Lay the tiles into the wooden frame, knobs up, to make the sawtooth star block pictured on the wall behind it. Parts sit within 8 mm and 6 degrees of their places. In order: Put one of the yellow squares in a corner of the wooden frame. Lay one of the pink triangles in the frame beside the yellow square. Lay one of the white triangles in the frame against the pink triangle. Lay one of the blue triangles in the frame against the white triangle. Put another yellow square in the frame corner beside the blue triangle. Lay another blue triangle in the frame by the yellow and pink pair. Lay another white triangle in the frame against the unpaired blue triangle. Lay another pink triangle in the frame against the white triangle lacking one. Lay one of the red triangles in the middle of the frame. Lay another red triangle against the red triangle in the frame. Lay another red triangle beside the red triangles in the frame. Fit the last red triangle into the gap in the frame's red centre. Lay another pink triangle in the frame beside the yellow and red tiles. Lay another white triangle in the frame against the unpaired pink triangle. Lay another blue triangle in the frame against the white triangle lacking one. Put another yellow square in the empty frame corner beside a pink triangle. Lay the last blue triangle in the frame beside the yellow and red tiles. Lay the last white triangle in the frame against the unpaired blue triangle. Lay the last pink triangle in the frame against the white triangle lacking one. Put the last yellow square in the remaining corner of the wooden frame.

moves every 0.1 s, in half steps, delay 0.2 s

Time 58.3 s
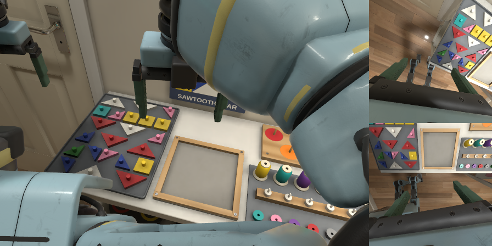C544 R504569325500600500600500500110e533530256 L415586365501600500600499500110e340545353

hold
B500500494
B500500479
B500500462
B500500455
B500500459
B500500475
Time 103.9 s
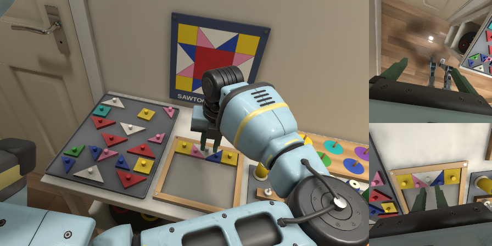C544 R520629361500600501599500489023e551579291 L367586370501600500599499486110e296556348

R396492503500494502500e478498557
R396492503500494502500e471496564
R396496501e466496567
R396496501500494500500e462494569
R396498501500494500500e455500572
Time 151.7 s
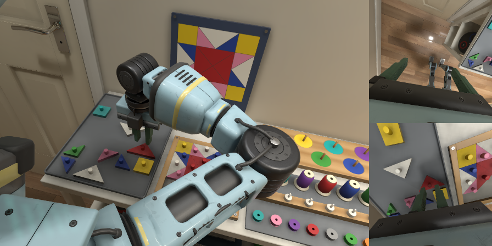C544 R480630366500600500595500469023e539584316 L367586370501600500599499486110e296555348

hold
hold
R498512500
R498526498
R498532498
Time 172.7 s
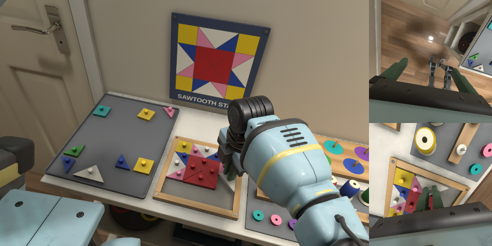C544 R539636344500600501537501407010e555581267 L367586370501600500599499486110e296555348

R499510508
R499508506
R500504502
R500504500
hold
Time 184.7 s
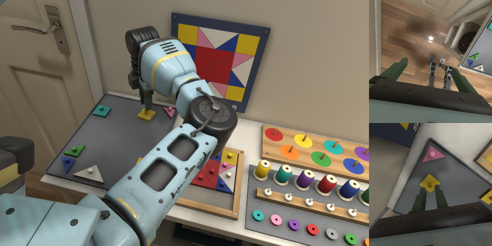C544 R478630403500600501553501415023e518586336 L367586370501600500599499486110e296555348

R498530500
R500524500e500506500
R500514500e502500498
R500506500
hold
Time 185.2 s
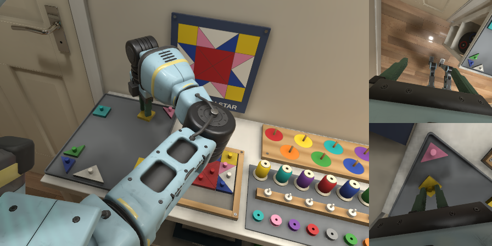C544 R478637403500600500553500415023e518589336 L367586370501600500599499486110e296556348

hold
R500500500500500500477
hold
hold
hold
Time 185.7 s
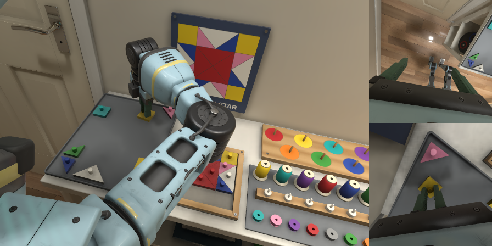C544 R478637403500600501553501415011e518589336 L367586370501600500599499486110e296556348

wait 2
R500488500
R500476500
R500466500
R500464498
R504470487
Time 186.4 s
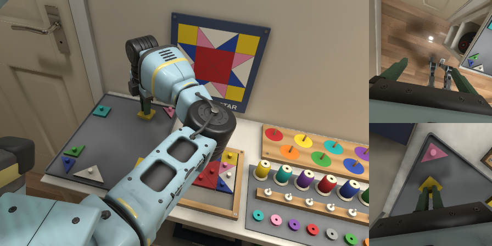C544 R478634403500600501553501415010e518587336 L367586370501600500599499486110e296556348

R511480469500498500500
R522488441500496500500
R531490416500494502500e566496444
R535492404498494502500
R533494402498494500500
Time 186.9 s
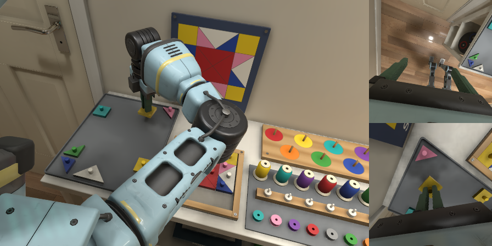C544 R481628393500600501555501416010e528585328 L367586370501600500599499486110e296556348

R533498402498494500500
R533498402498494502500
R535500402498494502500
R535502402498494500500
R535504402498494500500e542490410
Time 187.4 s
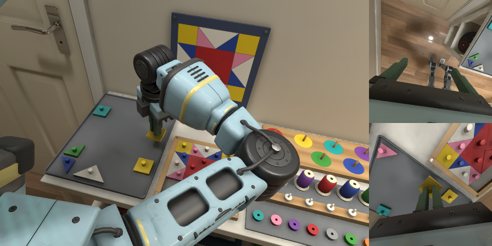C544 R491627367500600501560501420010e544585308 L367586370501600500599499486110e296556348

R533504404500492500500e537484405
R529506412
R528510422498496500500
R520510445498496500500
R512510467
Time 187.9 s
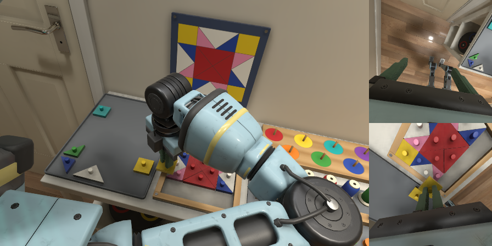C544 R500629342500600501564501423010e553583283 L367586370501600500599499486110e296555348

R507506485
R503502496
hold
hold
R502512500
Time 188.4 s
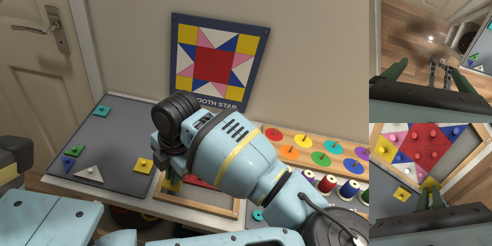C544 R502630336500600501565500424010e554582278 L367586370501600500599499486110e296555348

R504524501500498500500
R502524500
R500518500
R500514502
R500512500
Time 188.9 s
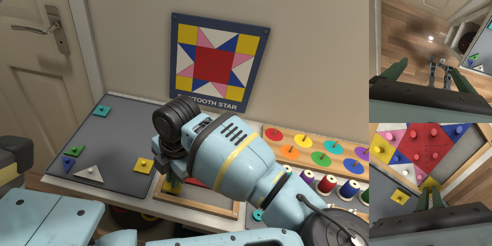C544 R503635336500600500566500425010e554583278 L367586370501600500599499486110e296555348

R498512502
R495510505
R495508505
hold
R500502500
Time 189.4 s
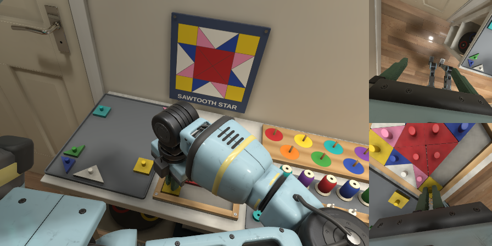C544 R502638337500600500566500425010e554584279 L367586370501600500599499486110e296555348

hold
hold
R500502500500500500513
hold
hold
hold
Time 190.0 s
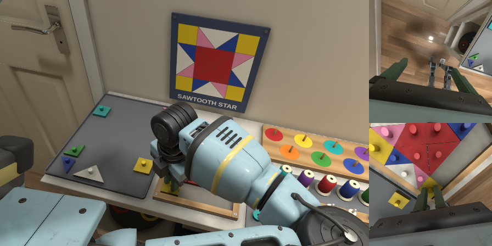C544 R502638337500600500566500425023e554584279 L367586370501600500599499486110e296555348

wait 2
R500482500
R498468502
R485470504500502500500
R468478507
R439480514500504502500
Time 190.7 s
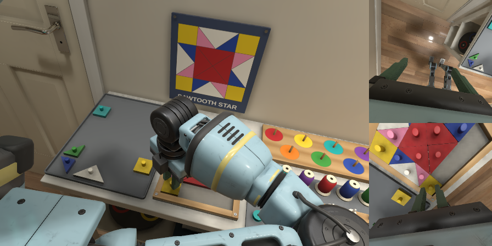C544 R501633337500600501565500424023e554583281 L367586370501600500599499486110e296555348

R411480519500506502500e476504593
R399482521500506500500
R399486523500506500500
R399490521500506502500
R399490521500506502500
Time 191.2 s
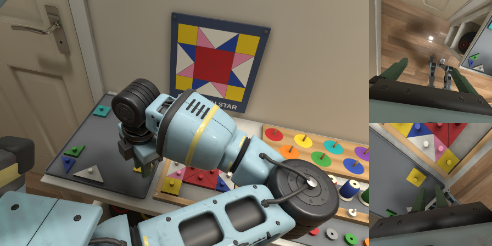C544 R478628342500600501562501421023e546585305 L367586370501600500599499486110e296555348

R399492521498506500500e431498598
R399496521498508500500
R401498522500508500500
R403500522500506500500
R410502519502504502500
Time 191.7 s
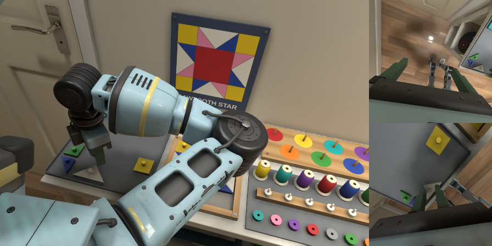C544 R451627348500600500556500417023e525586331 L367586370501600500599499486110e296555348

R420506517502504502500
R443508513500504500500
R466510508e471498517
R485508504
hold
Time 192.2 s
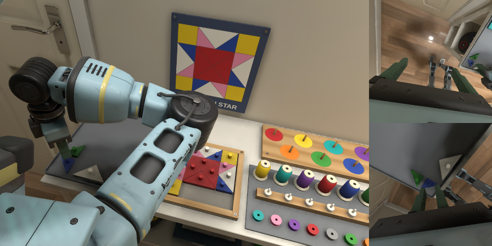C544 R433628351501600500553500415023e509587342 L367586370501600500599499486110e296555348

hold
hold
R502514500
R502530502
R502540502
R500540500
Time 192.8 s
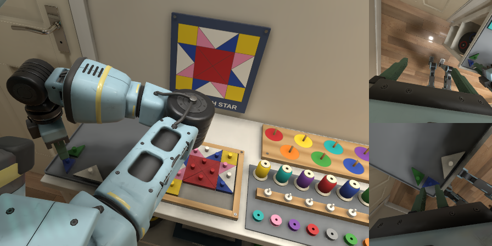C544 R432631352500600500553500415023e509588342 L367586370501600500599499486110e296555348

R500530500
R500518500
R500508500
hold
hold
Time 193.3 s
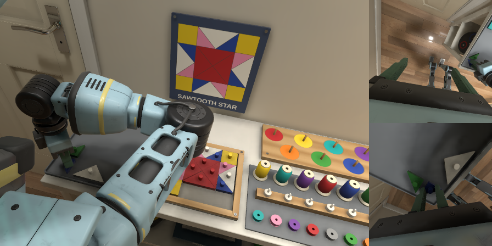C544 R433638352500600500553500415023e509592341 L367586370501600500599499486110e296555348

R500500500500500500477
hold
hold
hold
hold
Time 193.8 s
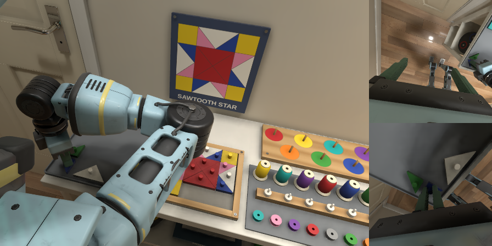C544 R433639352500600500553500415011e509592341 L367586370501600500599499486110e296555348

hold
R500488500
R500476500
R500466500
R502462498
R514470498500492500500
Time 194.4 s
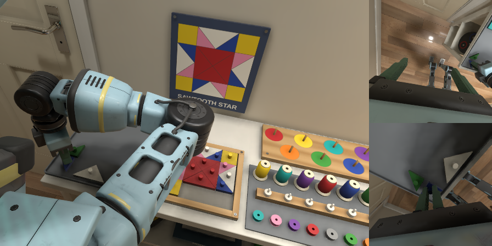C544 R433634352500600500553500415011e509590342 L367586370501600500599499486110e296555348

R531482495500482500500
R561490488500466502500
R586490482502452502500e578490448
R599492478502446500500e588488434
R599494478500444498500
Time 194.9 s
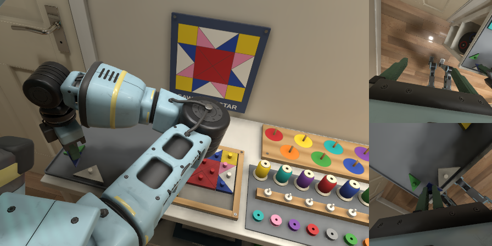C544 R445629350499600501572501431011e521587335 L367586370501600500599499486110e296556348

R597496480500442498500
R597498480500442500500
R599500480500444500500
R599500480500444500500
R599500480500444498500
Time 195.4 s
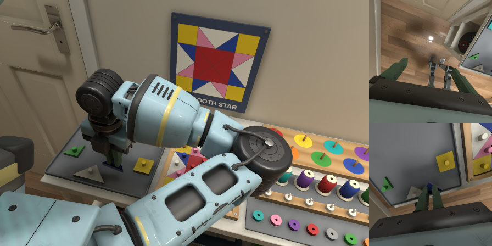C544 R472628344499600501597501477011e542586312 L367586370501600500599499486110e296555348

R599500480502442498500
R599504480500442498500
R599506480500444498500
R590506483500448500500
R578508483500454500500
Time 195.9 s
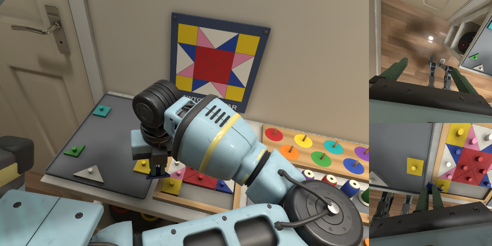C544 R499629339500600500596500529011e553583284 L367586370501600500599499486110e296555348

R557508487500466498500
R534508494500480498500
R514506498500490500500
hold
hold
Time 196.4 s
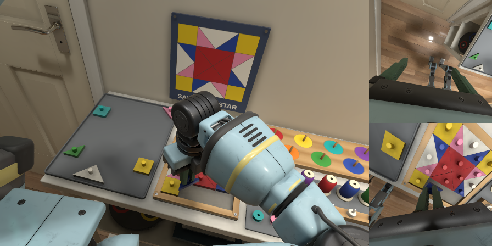C544 R512631336500600500584500553011e555581271 L367586370501600500599499486110e296555348

hold
R502512498
R502524498
R502530500
R500528500
R495520503
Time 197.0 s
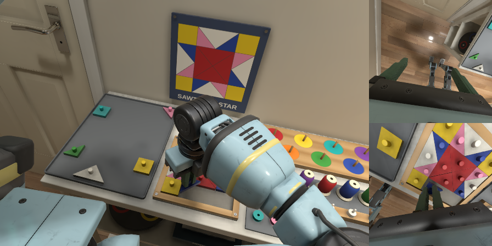C544 R512634336500600500584500554011e555582271 L367586370501600500599499486110e296555348

R493512505
R495508503
hold
R500502500
hold
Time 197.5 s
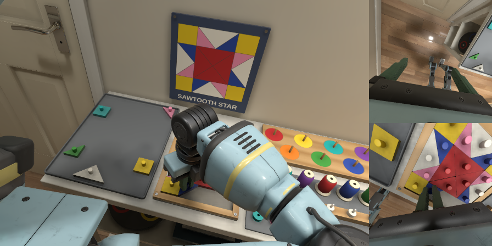C544 R511638337500600500584500553011e555583272 L367586370501600500599499486110e296555348

hold
R500502500500500500512
hold
hold
hold
hold
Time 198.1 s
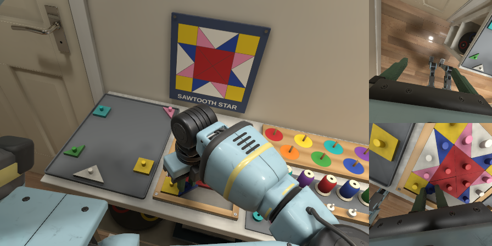C544 R511638337500600500584500554023e555583272 L367586370501600500599499486110e296555348

hold
R500482500
R498468502
R486468502500502500500
R467476504500508500500
R436480509500516500500e495502556
R409480513500522500500
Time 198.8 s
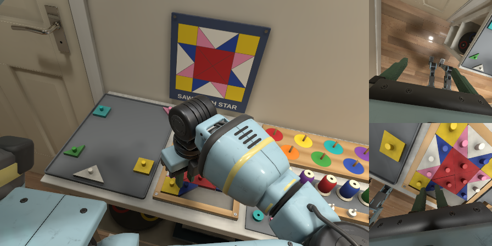C544 R508632337500600500586500551023e554583275 L367586370501600500599499486110e296555348

R396482515500526500500
R394486514500528502500
R394490514500526502500
R394494512498526502500e449504609
R394496512498526502500
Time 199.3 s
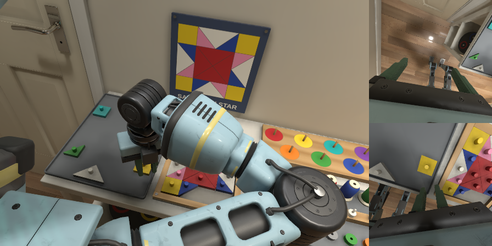C544 R481628340500600501595500530023e547585302 L367586370501600500599499486110e296555348

R396498515500526500500
R405504512500524500500
R419506511500522500500
R442510508500516502500
R462512506500510502500
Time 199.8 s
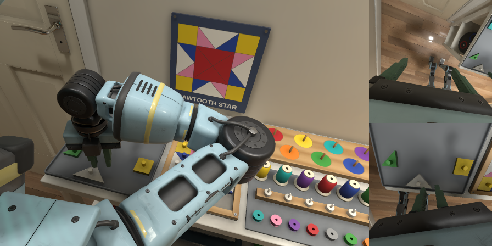C544 R455628344501600500600499508023e529587327 L367586370501600500599499486110e296555348

R484508501
hold
hold
hold
R500514500
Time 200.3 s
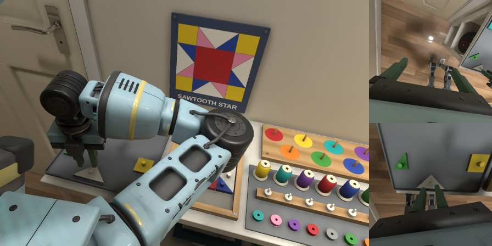C544 R450630344500600500600500504023e525588331 L367586370501600500599499486110e296555348

R500528498e503508496
R502534498
R502532498
R500526500
R498518500
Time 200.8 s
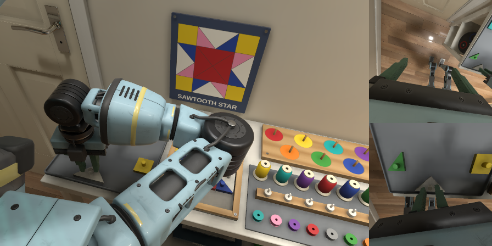C544 R450636344500600500600500503023e526591330 L367586370501600500599499486110e296555348

hold
R500502500
R500500500500500500477
hold
hold
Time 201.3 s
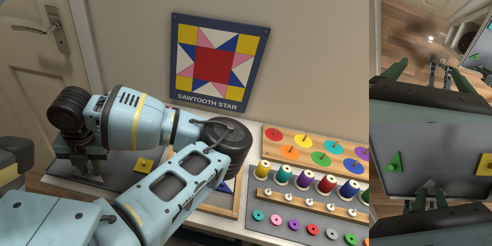C544 R450639344500600500600500504013e526593329 L367586370501600500599499486110e296555348

hold
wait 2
R500488500
R500476500
R500466500
R502462500
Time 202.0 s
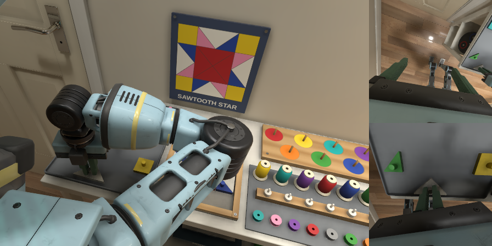C544 R450636344500600500600500504010e526591330 L367586370501600500599499486110e296555348

R514470498
R531482495
R561490488
R586490482
R599492480
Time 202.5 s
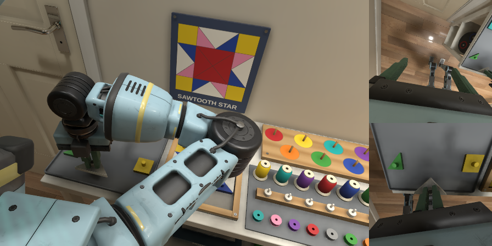C544 R457629343500600500600500504010e532588325 L367586370501600500599499486110e296555348

R601494481500500498500e568484400
R601498481e561482395
R599498480
R599500480
R598500482
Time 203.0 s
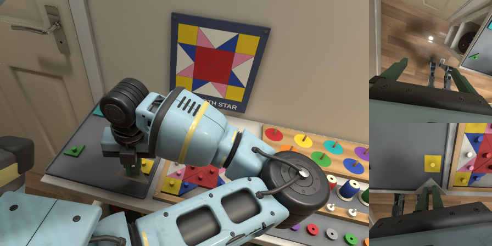C544 R484628338500600500600500504010e550584297 L367586370501600500599499486110e296556348

R598504482
R599506480
R592506481502500498500
R578508485
R557510489
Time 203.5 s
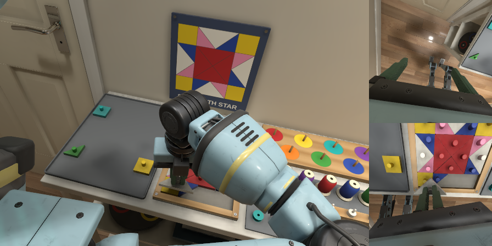C544 R510629332499600500600501504010e555580269 L367586370501600500599499486110e296556348

R534510494
R515506496
hold
R500500500
hold
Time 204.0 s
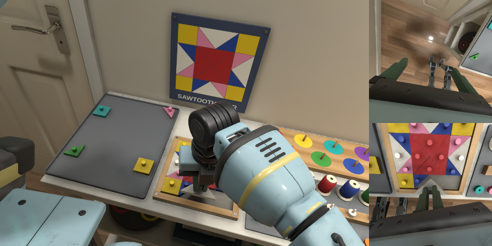C544 R519631331500600501600500504010e555579262 L367586370501600500599499486110e296556348

R500502500
R498512500
R498522500
R498524500
R500520500
R500514500
R500512500
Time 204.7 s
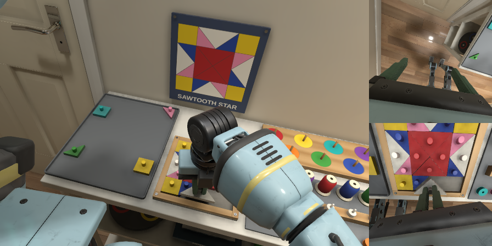C544 R519635331500600501600500504010e555579262 L367586370501600500599499486110e296556348

R498510502
R495510503
R497508504
hold
R500504502500498500500
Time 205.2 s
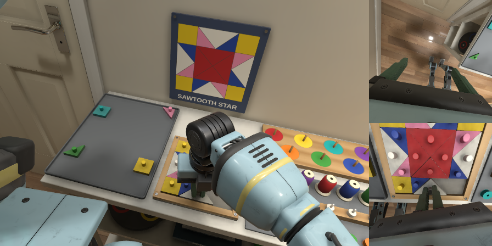C544 R518638331500600501600500504010e555580263 L367586370501600500599499486110e296556348

hold
hold
R500500500500500500500
hold
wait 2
R500500500500500500513
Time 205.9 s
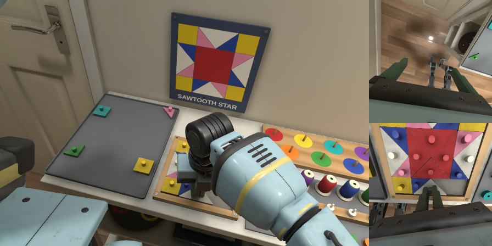C544 R518638331500600500600500504010e555580263 L367586370501600500599499486110e296556348

hold
hold
hold
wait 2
R500484500
R499470504
